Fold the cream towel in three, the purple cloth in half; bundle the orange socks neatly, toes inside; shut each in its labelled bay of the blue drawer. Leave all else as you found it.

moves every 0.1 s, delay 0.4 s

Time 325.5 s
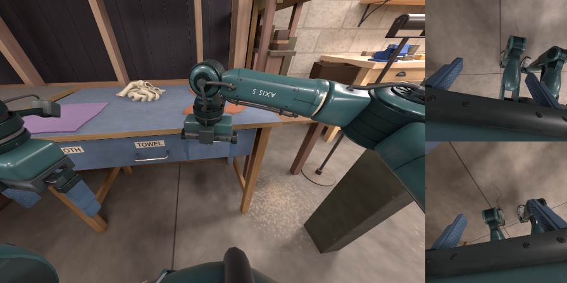C536 R497573325500600500599500486110e568528301 L435560284500600500599500487110e370519248 E508536

hold
R500499500 L500498500
R500495500e500495500 L500495500e500495500
R500489500e500489500 L500490500e500489500
R500484500e500483500 L500484500e500484501
R500480500e500480500 L500480500e500480500
R500475500e500477500 L500476500e501477499
R500474500e500477500 L500475500e501476499
R500476500e500477500 L500475500e501477499
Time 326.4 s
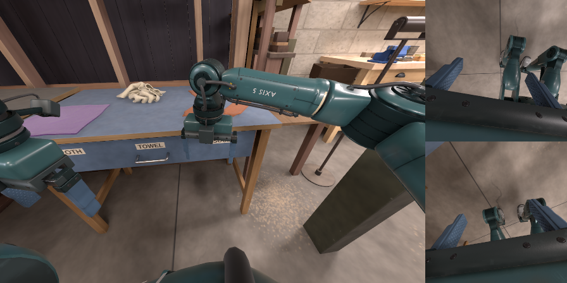C536 R497572325500600500599500486110e568529301 L435560284500600500599500487110e370519248 E508536

R500479500e500479500 L500478500e500478500
R500480500e500479500 L500480500e500479500
R500479500e500479500 L500480500e500479500
R500480500e500480500 L500481500e500480500
R500479500e500480500 L500479500e500479500
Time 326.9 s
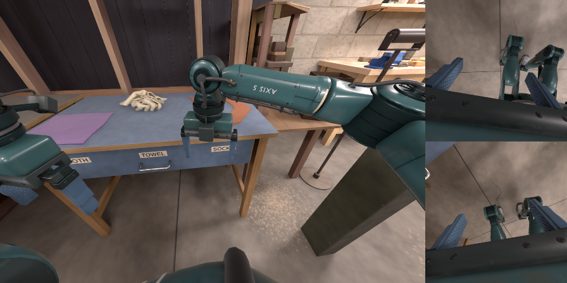C536 R497571325500600500599500486110e567527301 L435558284500600500599500487110e370518248 E508536

R500479500e500479500 L500479500e500479500
R500480500e500479500 L500479500e500479501
R500481500e500479500 L500480500e500480501
R500479500e500479500 L500479500e500479500
R500479500e500479500 L500479500e500479500
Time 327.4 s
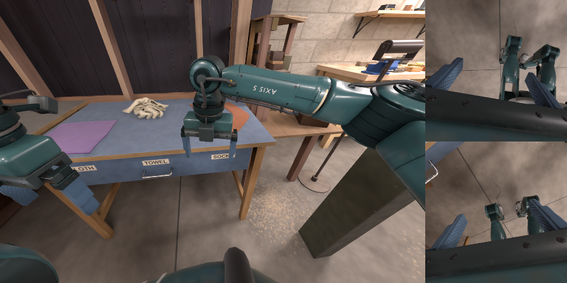C536 R497571325500600500599500486110e567527301 L435559284500600500599500487110e370518247 E508536

R500478500e500479500 L500479500e500479500
R500479500e500479500 L500479500e500479500
R500479500e500479500 L500479500e500479500
R500480500e500479500 L500479500e500479500
R500480500e500480500 L500480500e500480500
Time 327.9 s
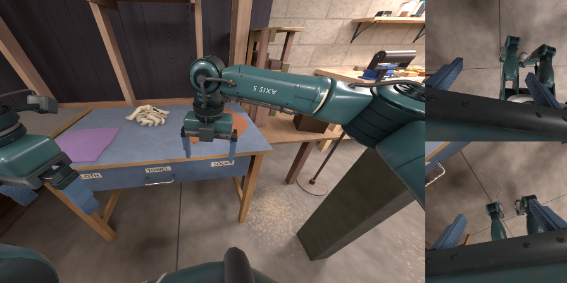C536 R497571325500600500599500486110e567527301 L435559284500600500599500487110e370518248 E508536

R500481500e500480500 L500481500e500481500
R500485500e500483500 L500485500e499484501
R500490500e501488501 L500491500e498489502
Re499494501 L500496500
hold
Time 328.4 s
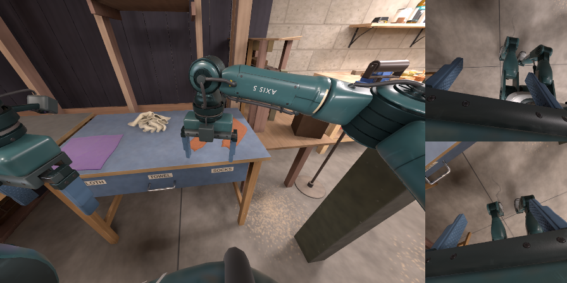C536 R497571325500600500599500486110e567527301 L435559284500600500599500487110e370518248 E508536

hold
hold
hold
hold
B501502501
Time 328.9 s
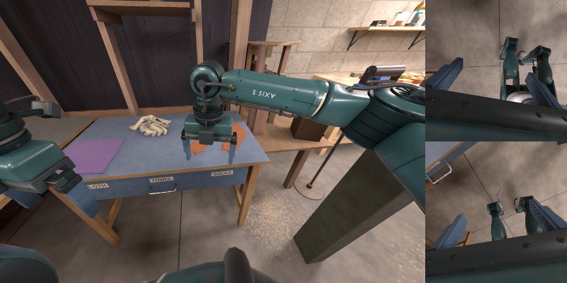C536 R497573325500600500599500486110e567528301 L435560284500600500599500487110e370519248 E508536

B504505502
B507508503
B511512505
B514516506
B516519507
B519522509
B521525510
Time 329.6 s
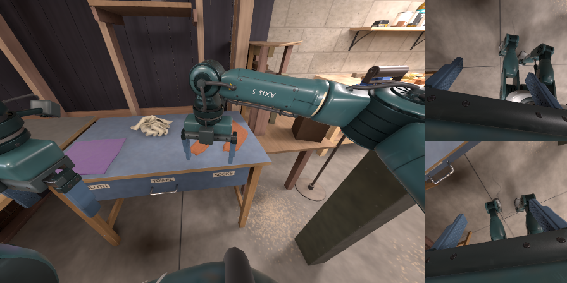C536 R497573325500600500599500486110e567528303 L435560284500600500599500487110e369519249 E508536

B523528511
B525530512
B528533513
B530535514
B530536515
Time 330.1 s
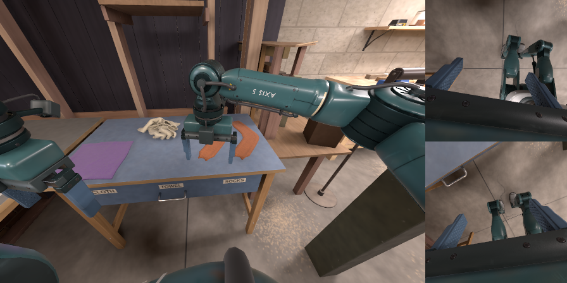C536 R497573325500600500599500486110e566528303 L435560284500600500599500487110e368519249 E508536

B531537515
B532539515
B533539515
B533539516
B533539516
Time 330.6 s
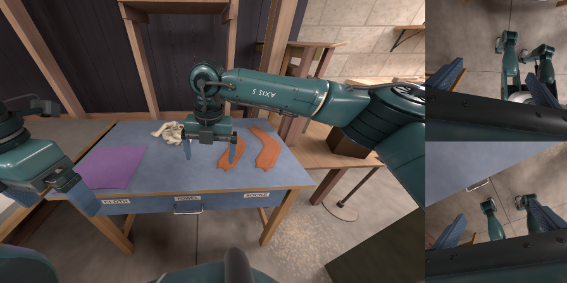C536 R497573325500600500599500486110e568528301 L435560284500600500599500487110e370519248 E508536

B532539515
B531538515
B531537515
B530535514
B528533513
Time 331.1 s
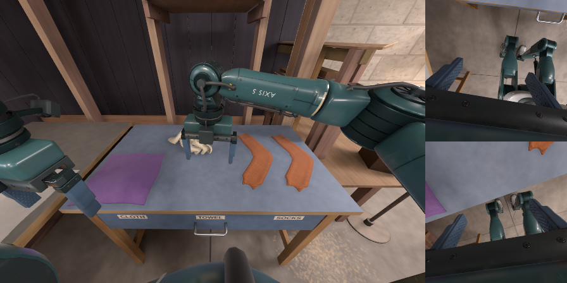C536 R497573325500600500599500486110e565528304 L435560284500600500599500487110e368519249 E508536

B526531512
B524529512
B522527511
B520524509
B518520508
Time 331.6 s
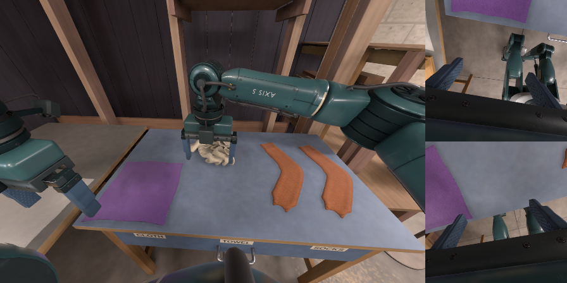C536 R497573325500600500599500486110e566528303 L435560284500600500599500487110e369519249 E508536

B515517507
B511514506
B508510504
B506506502
hold
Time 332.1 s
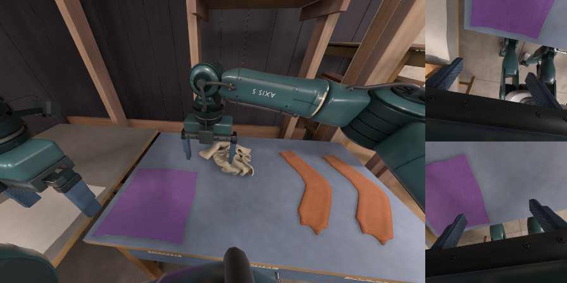C536 R497573325500600500599500486110e567528302 L435560284500600500599500487110e369519248 E508536

hold
hold
hold
hold
hold
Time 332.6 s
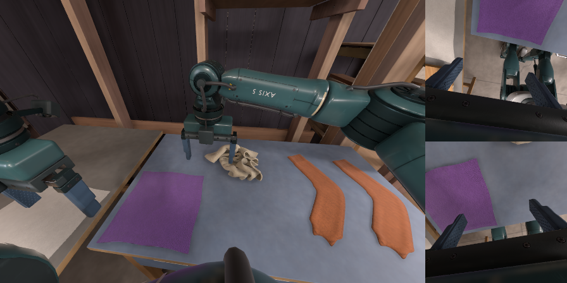C536 R497573325500600500599500486110e567528301 L435560284500600500599500487110e370519248 E508536

E493513
E480534
E470553
E469554
E479537
hold
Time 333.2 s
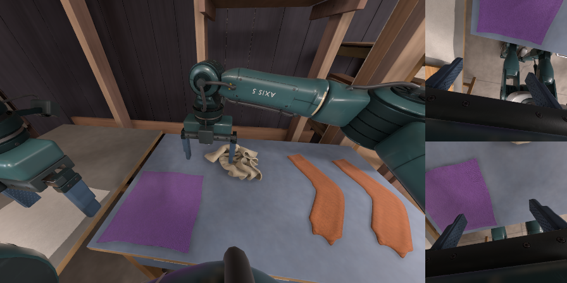C537 R496572325500600500599500486110e567528302 L434560283500600500599500487110e370519248 E508537

hold
hold
hold
hold
hold
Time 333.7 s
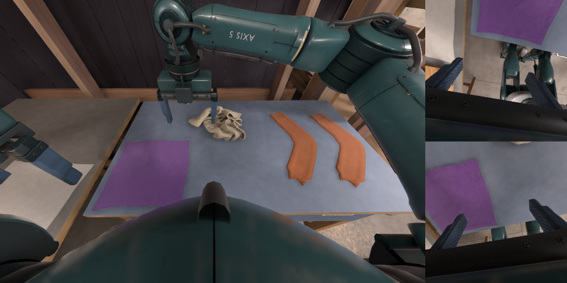C550 R484568326500600500600500499110e557523312 L428556277500600500600500500110e369514233 E500550

hold
R499500499499500501500
R496501497498500502500
R493502495497500504500e501500500
R489502492495500506500e502497499
R486501489493500509500e502499500
R482500487492501511500e503499500
R479499485490502512500e503497499
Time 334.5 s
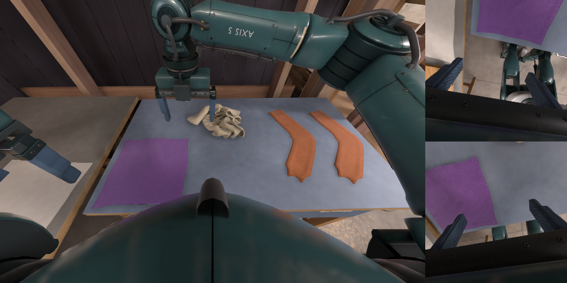C550 R482568325498600498600502500110e557524312 L428555276500600500600500501110e369514232 E500550

R476497483488503514500e504498499
R474493483487504516500e505501500
R472489483486506518500e506500500
R469486484484509520500e506500500
R467481489483511520500e506499499
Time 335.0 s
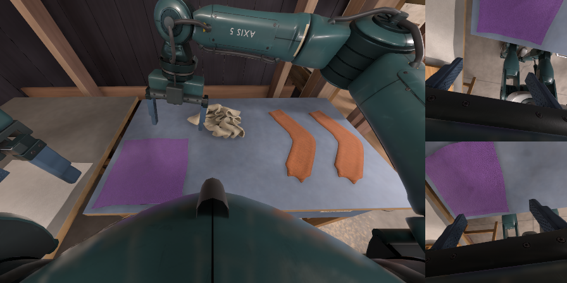C550 R474568319482597485598518497110e558523312 L428556276500600500600500501110e369514232 E500550

R467476494482514521500e505497499
R468472501482517521500e507498499
R470469510481520521500e506500500
R473468520481523521500e506500500
R477469532480526520500e508499499
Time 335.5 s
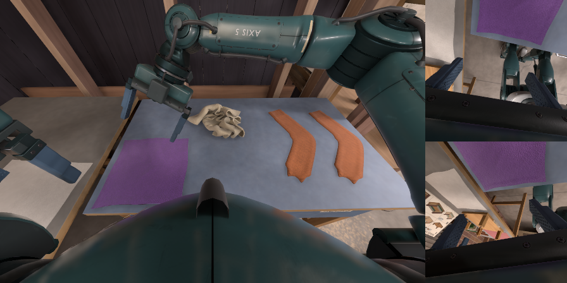C550 R458562311448578465585546475110e560522312 L428555276500600500600500501110e369514232 E500550

R484472543480529518500e508500499
R492477553480532516500e508499499
R501485561480535513500e507499499
R511494568479538511500e509498498
R522505569479539508500
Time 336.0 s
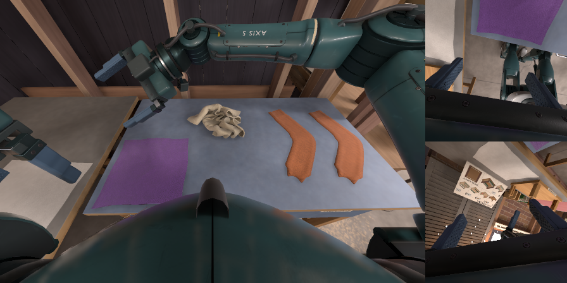C550 R443545319412538473545555430110e563521311 L428556276500600500600500501110e369514232 E500550

R534516571479540504500
R546524567478541502500e509498498
R559531563476542501500e511500498
R571535555474542501500e512500498
R583535548471545503500e517500496
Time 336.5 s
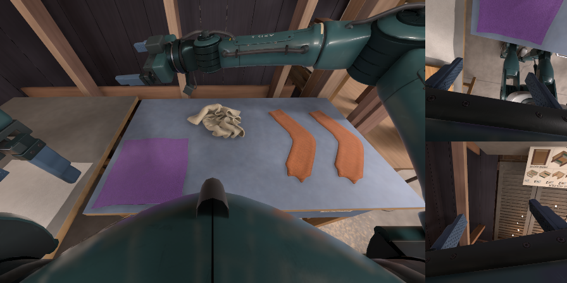C550 R447540356407516533471520407110e568520311 L428555276500600500600500501110e369514232 E500550

R591533535470546507500
R594533521469546509500
R592531507469545511500
R588529494470545511500
R580527482471543511500
